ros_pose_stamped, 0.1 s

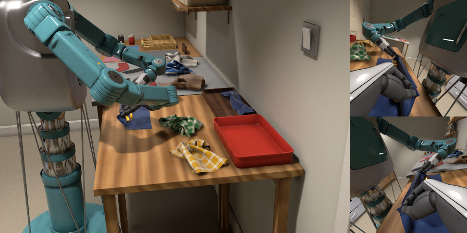R 289 -121 53, -84 6 -55, 8 100 0, 0, tips 16 40 123, 19 54 125, 6 45 63. L 310 126 55, -84 6 -54, 8 100 0, 0, tips 15 -39 125, 16 -53 126, 7 -45 63. Base. Camera 225 -1583 603, 17 92 -37, 98 -19 -3
right_pose: {position: {x: 0.2888, y: -0.1215, z: 0.0535}, orientation: {x: -0.033, y: -0.879, z: -0.018, w: 0.476}}
right_gripper: {position: 0.0000}
right_thumb: {thumb_x: 0.0160, thumb_y: 0.0398, thumb_z: 0.1234}
right_index: {index_x: 0.0189, index_y: 0.0537, index_z: 0.1248}
right_middle: {middle_x: 0.0063, middle_y: 0.0448, middle_z: 0.0629}
left_pose: {position: {x: 0.3096, y: 0.1258, z: 0.0552}, orientation: {x: -0.034, y: -0.877, z: -0.017, w: 0.478}}
left_gripper: {position: 0.0000}
left_thumb: {thumb_x: 0.0152, thumb_y: -0.0392, thumb_z: 0.1247}
left_index: {index_x: 0.0164, index_y: -0.0529, index_z: 0.1260}
left_middle: {middle_x: 0.0066, middle_y: -0.0451, middle_z: 0.0629}
base: {forward: 0.0000, left: 0.0000, turn_left: 0.000}

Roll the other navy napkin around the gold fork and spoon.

right_pose: {position: {x: 0.2940, y: -0.1223, z: 0.0541}, orientation: {x: -0.032, y: -0.854, z: -0.021, w: 0.518}}
right_gripper: {position: 0.0003}
right_thumb: {thumb_x: 0.0172, thumb_y: 0.0567, thumb_z: 0.1165}
right_index: {index_x: 0.0196, index_y: 0.0375, index_z: 0.1174}
right_middle: {middle_x: 0.0063, middle_y: 0.0447, middle_z: 0.0630}
left_pose: {position: {x: 0.3150, y: 0.1257, z: 0.0556}, orientation: {x: -0.035, y: -0.855, z: -0.020, w: 0.518}}
left_thumb: {thumb_x: 0.0170, thumb_y: -0.0604, thumb_z: 0.1161}
left_index: {index_x: 0.0206, index_y: -0.0295, index_z: 0.1156}
left_middle: {middle_x: 0.0067, middle_y: -0.0452, middle_z: 0.0628}
base: {forward: 0.0000, left: -0.0001, turn_left: 0.000}
